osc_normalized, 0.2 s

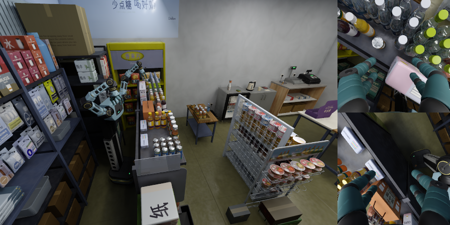R 281 -292 292, 21 -7 -97, -93 28 -23, 74, tips 18 -45 131, 19 45 131, -19 45 131, -19 -45 131. L 291 586 309, 15 23 -96, 75 -66 -5, 73, tips 19 45 131, 19 -45 131, -19 -45 131, -19 45 131. Base. Camera 950 -1489 926, -11 86 -50, 99 13 0

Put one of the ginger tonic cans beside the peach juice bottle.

[0.006, -0.002, -0.001, 0.000, 0.000, 0.000, -0.32, 0.000, 0.000, 0.000, 0.000, 0.000, 0.000, 0.000, 0.000, 0.000, 0.000, 0.000, 0.000, 0.007, -0.002, 0.000, 0.000, 0.000, 0.000, -0.31, 0.000, 0.000, 0.000, 0.000, 0.000, 0.000, 0.000, 0.000, 0.000, 0.000, 0.000, 0.000, 0.027, 0.158, -0.042]
